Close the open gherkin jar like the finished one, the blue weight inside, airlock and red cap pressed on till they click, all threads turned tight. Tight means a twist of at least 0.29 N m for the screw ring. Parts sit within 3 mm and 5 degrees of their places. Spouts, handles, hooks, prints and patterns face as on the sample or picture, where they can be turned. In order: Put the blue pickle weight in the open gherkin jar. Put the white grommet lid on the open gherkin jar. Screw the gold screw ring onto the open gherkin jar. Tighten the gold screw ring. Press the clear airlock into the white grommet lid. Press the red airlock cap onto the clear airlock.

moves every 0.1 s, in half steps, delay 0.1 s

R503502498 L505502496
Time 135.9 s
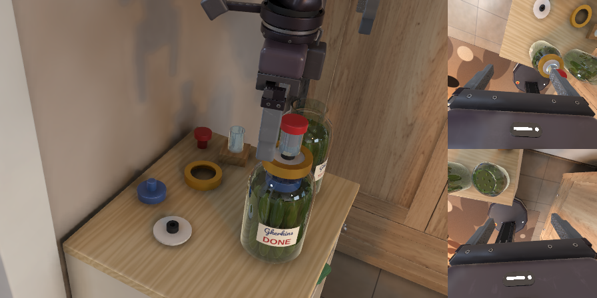C535 R571573462499600501521499598110e642499495 L521581374498600500521500598110e578504316

B500500497
R505500496500500500500 L505502496 B502498484
B505495466
B509492450
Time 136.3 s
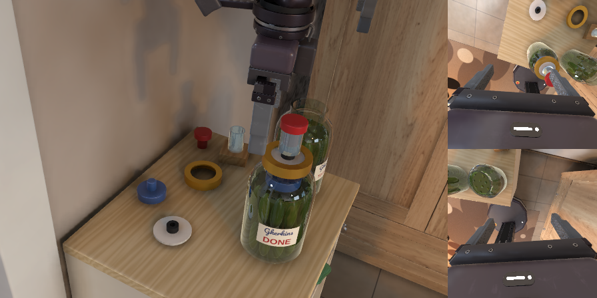C535 R572573465500600502524498597110e644500497 L518582379499600501525500597110e575504319

B514489439
B516488434
B516488435
B514490441
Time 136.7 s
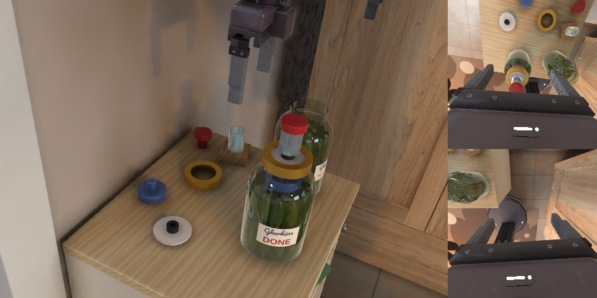C535 R584573486500600501542499591110e661500503 L515582411499600500542500591110e561503338

B511492454
B507495470
B503498487
hold
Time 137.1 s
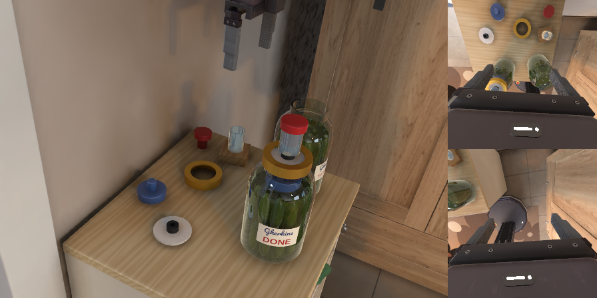C535 R593573498500600501553499585110e674500506 L516581432499600500553500585110e551503358

hold
hold
hold
hold
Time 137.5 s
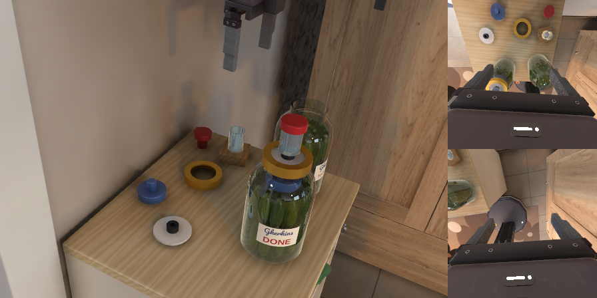C535 R593573497500600502553499585110e674500505 L516581431499600501553500585110e551503357

L506502498
hold
hold
hold
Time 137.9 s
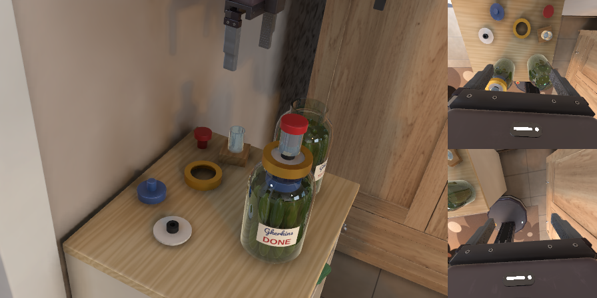C535 R593573498500600501553499585110e674500506 L516581431499600501553500585110e551503358

R503502498 L505516496500500500460
R504504499500500500500 L503534498500500500460
R503502498 L499560496500502500460
L495582494500504500500
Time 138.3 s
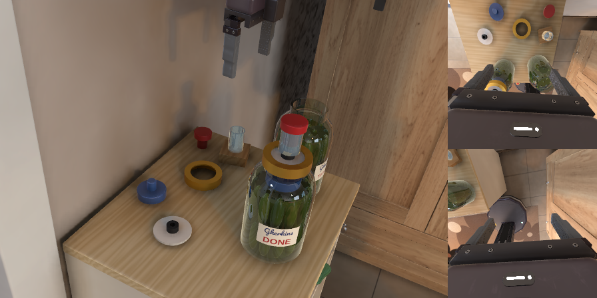C535 R593573498500600502553499585110e674500506 L516586432498600501553500585110e550504357

L484594492500506500460
L474592490500510500460
L455574487500510500467e460558546
L435554482500508500500e460564546
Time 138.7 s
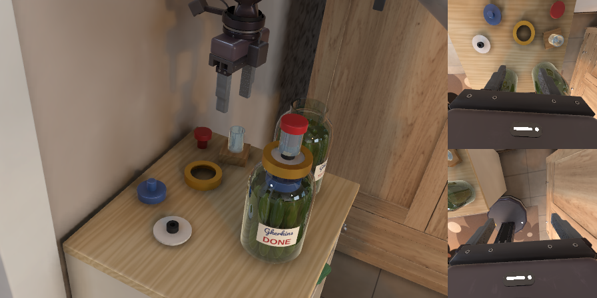C535 R593573498500600502553499585110e674500506 L511606430499600500559501581055e543513358

L424544478500508497500
L420540476499510498500
L424550478500510500500e473560566
L436564479500510500500e470576566
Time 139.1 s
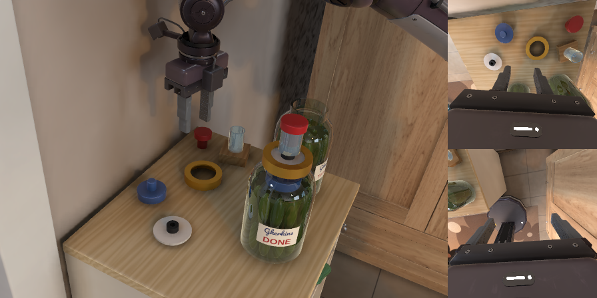C535 R593573498500600502553499585110e674500506 L491617426500600500565500576044e536524363

L446578479500508500500e473584569
L454580483500506500500e477592571
L466574486500504500500
L482564486499504498500
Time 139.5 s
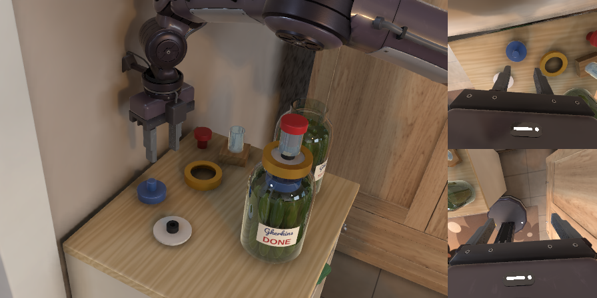C535 R593573498500600502553499585110e674500506 L480632424501600500569499573044e532535366

L493544491e498560572
L501528492e500554561
L510518490
L517512492499502498500
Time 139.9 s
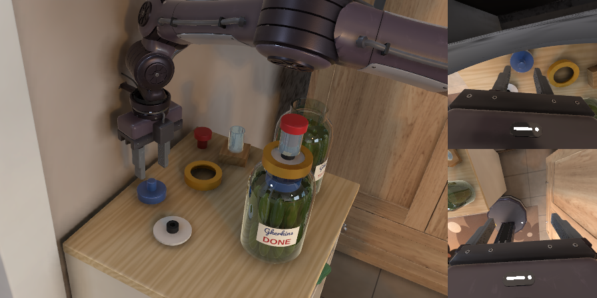C535 R593573498500600502553499585110e674500506 L476640423500600500569500572044e530544369

hold
hold
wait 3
L522508493
hold
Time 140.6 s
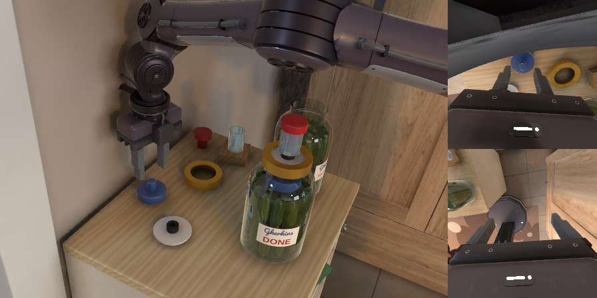C535 R593573498500600502553499585110e674500506 L475640423500600500570500572044e530544369

hold
hold
L519522492
L519536492
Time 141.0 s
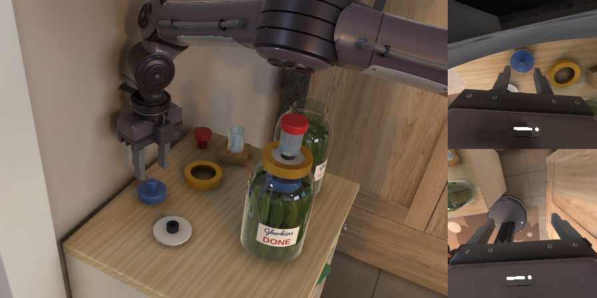C535 R593573498500600502553499585110e674500506 L476640423500600500570500572044e530544369

L518546494
L519548495
L522540496
L521526494e505548555
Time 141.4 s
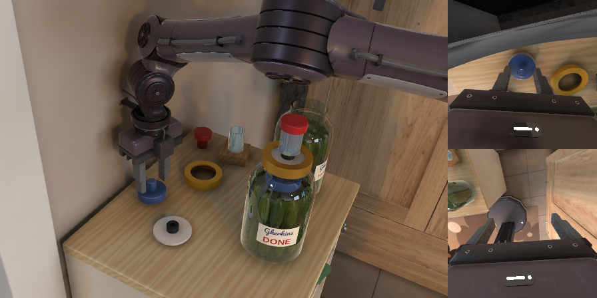C535 R593573498500600502553499585110e674500506 L476648423500600500570500572044e529548370

L521516494e506546553
Le507532555
hold
L525508496498504497460
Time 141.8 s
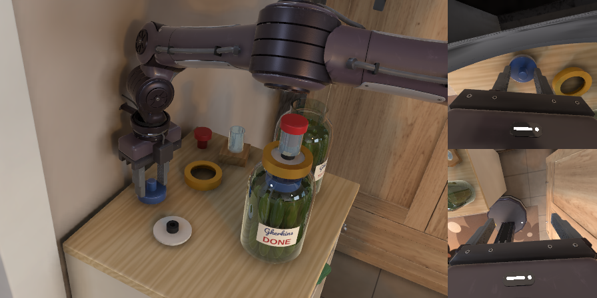C535 R593573498500600502553499585110e674500506 L476650423500600500569500572044e529551370

L525508496498504497460
L524508494499504496460
hold
hold
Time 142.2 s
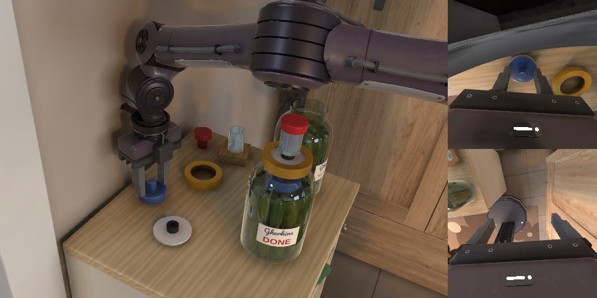C535 R593573498500600502553499585110e674500506 L475650423500600500569500572037e529551371

L526508495498504497463
hold
hold
hold
L528494496
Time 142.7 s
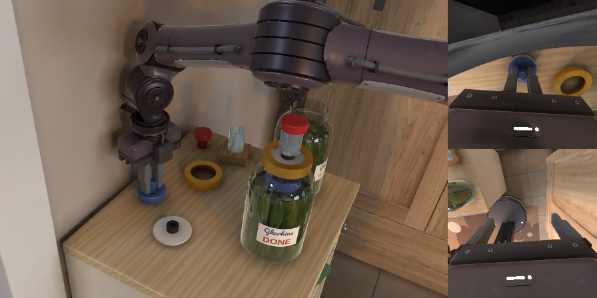C535 R593573498500600502553499585110e674500506 L475650423500600500570500572017e529551371

L530476497499502498500
L539450498
L550430499
L559418505499506498500
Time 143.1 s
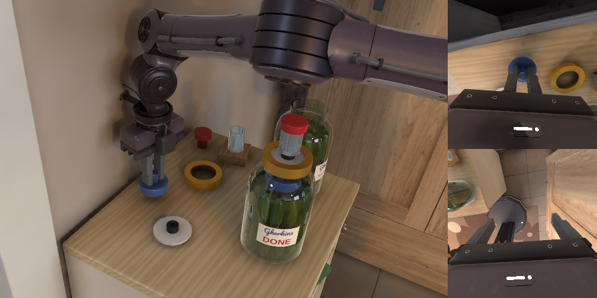C535 R593573498500600502553499585110e674500506 L477643423499600500569500572017e529547367

L566416507499508498500
L569418507498508497500e512458529
L567420508498510497500e518444536
L563418509499508498500e521444537
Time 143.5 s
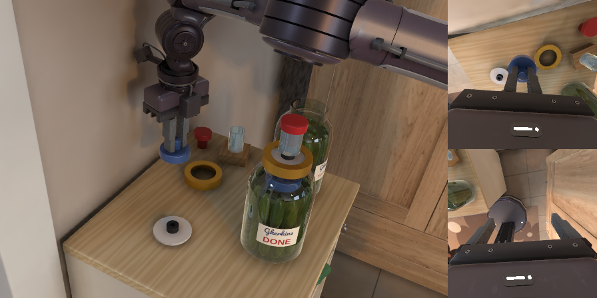C535 R593573498500600502553499585110e674500506 L490622426500600500573500568017e533532360

L566420510499506498500e523446536
L571426510500508500500e523452533
L577432511500508500500e526452533
L584440513500508497500e524458534
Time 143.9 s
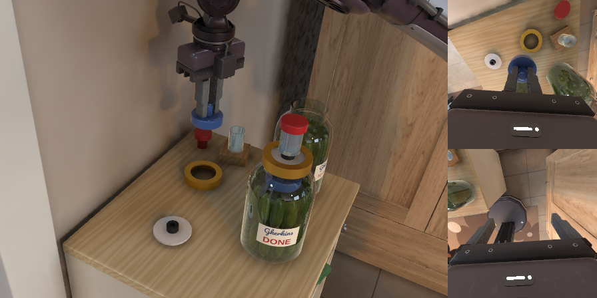C535 R593573498500600502553499585110e674500506 L504604429499600500577501564017e539518357

L591450516500508497500e524460537
L598470518499506498500e517474538
L600486518500506500500e507490538
L603498519499508498500e501498540
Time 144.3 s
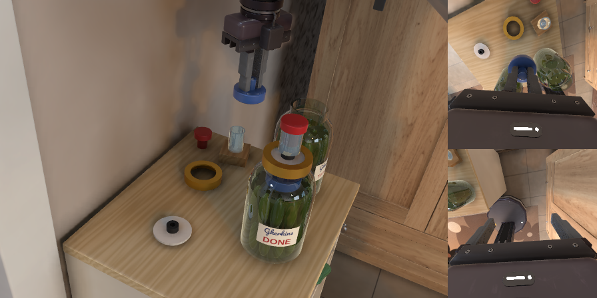C535 R593573498500600502553499585110e674500506 L521595432499600500580501560017e544511357

L600502518500506497500e499502544
L589506517502504499500
L574510513
L551512506
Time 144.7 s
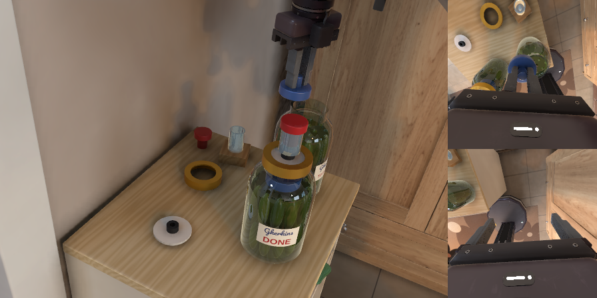C535 R593573498500600502553499585110e674500506 L543596437499600500583501556017e545510361

L530514502
hold
L506502498
hold
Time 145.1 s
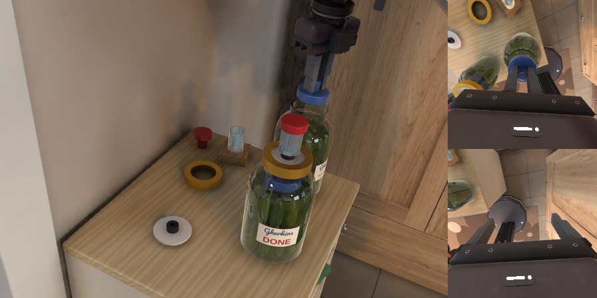C535 R593573498500600502553499585110e674500506 L548598438499600500583500556017e544510362

hold
hold
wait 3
L502512496
L503524498
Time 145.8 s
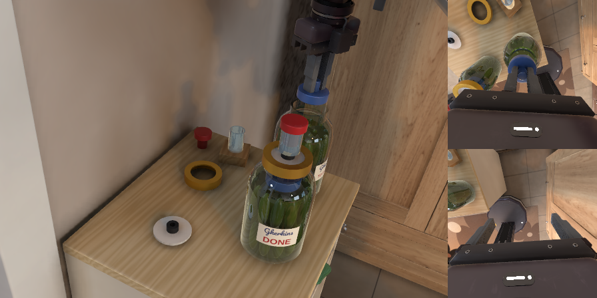C535 R593573498500600502553499585110e674500506 L548598438499600500583500556017e544511362

L503534498
L503540498
L505542496e487520533
L506538498
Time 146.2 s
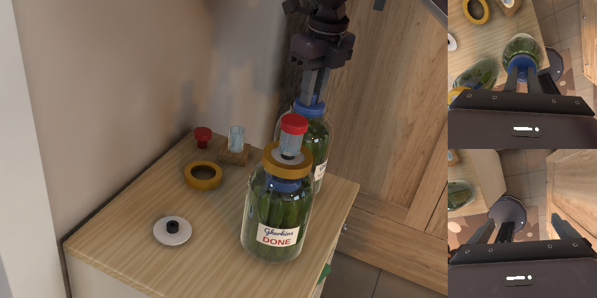C535 R593573498500600502553499585110e674500506 L548607438500600500583500556017e542514364

L505530496
L503524498
L503520498
L503520498499500498500
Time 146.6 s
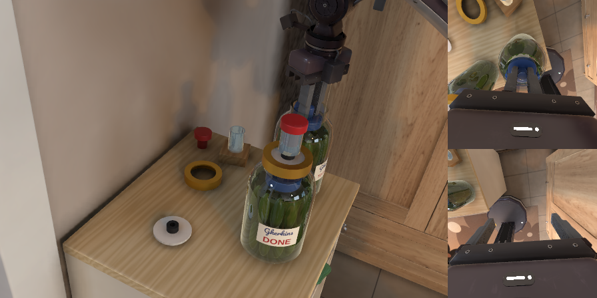C535 R593573498500600502553499585110e674500506 L548613438499600500583500556017e540516366

L503516498
L503510498
L506506498
hold
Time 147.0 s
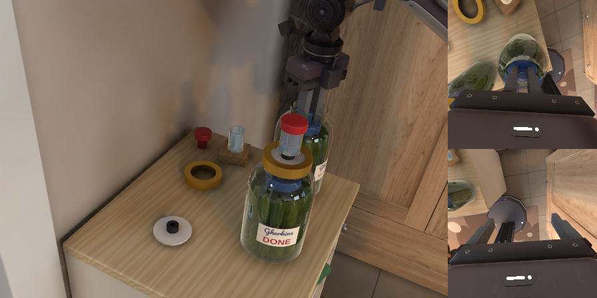C535 R593573498500600502553499585110e674500506 L548614438500600500583500556017e540517366

hold
L506504498500500500510
L506502498500500500508
hold
hold
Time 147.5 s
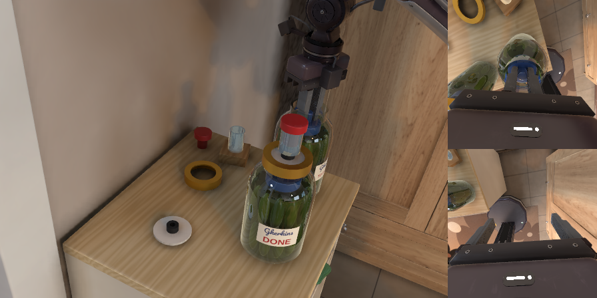C535 R593573498500600502553499585110e673500506 L548614438500600500583500556025e540517366

hold
L503498498
L503484498
L503468498
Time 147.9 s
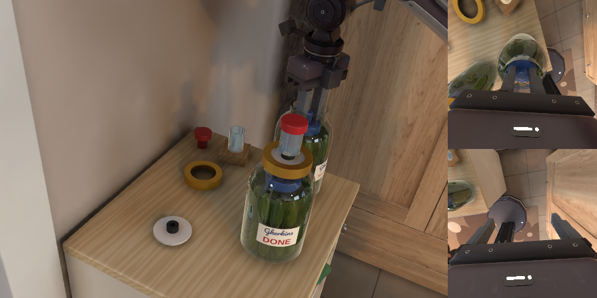C535 R593573498500600502553499585110e674500506 L548614438500600500583500556025e540517366

L502452496
L498442494e514480502
L476452478e510484490
L451470460500502500521e501498479
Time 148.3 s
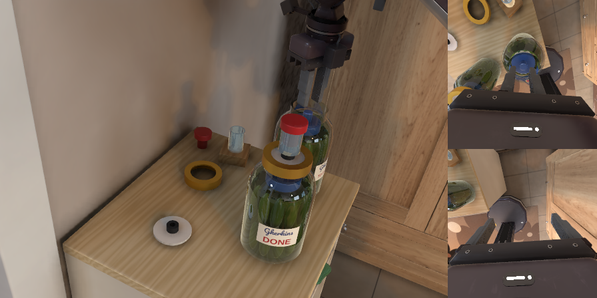C535 R593573498500600502553499585110e674500506 L547603437500600500583500556025e542513363

L430486446500506500500e496508472
L416496438500508500500e493512475
L414504438500508500500e491514482
L416514438500508500500e489516493
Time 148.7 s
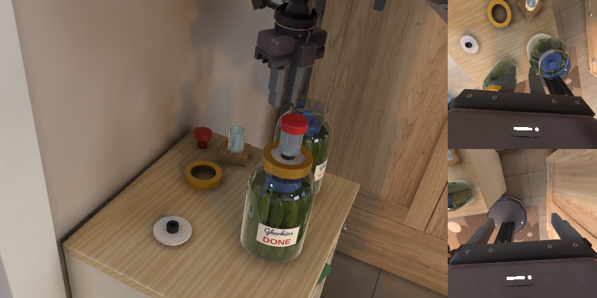C535 R593573498500600502553499585110e674500506 L528600424500600501586500551036e543513348

L421530440498508501500
L425544442498508501500
L428560447498508501500
L435570452500508500500
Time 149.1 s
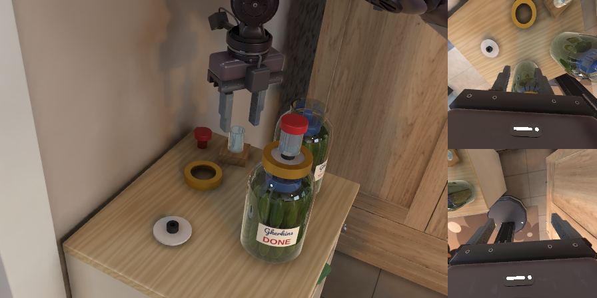C535 R593573498500600502553499585110e674500506 L510609412500600500589500546046e541519342

L442576454500508500500e462556527
L446580456500508503500e460568526
L449584461500508503500e461574531
L453584463500508500500e464574535
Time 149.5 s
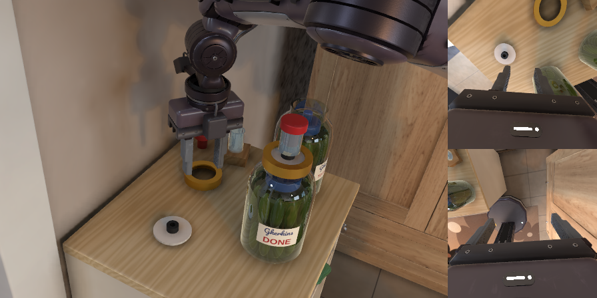C535 R593573498500600502553499585110e674500506 L498625404500600500591500541046e538528340

L461578467e469566539
L469566473e474558541
L481546482e478544543
L491528489e482532542
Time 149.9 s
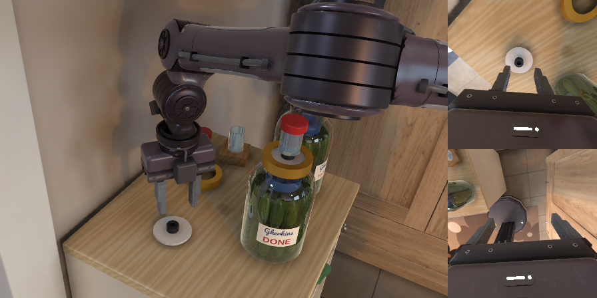C535 R593573498500600502553499585110e674500506 L489641398501600500592499538046e533541339

L499512493
hold
hold
hold
hold
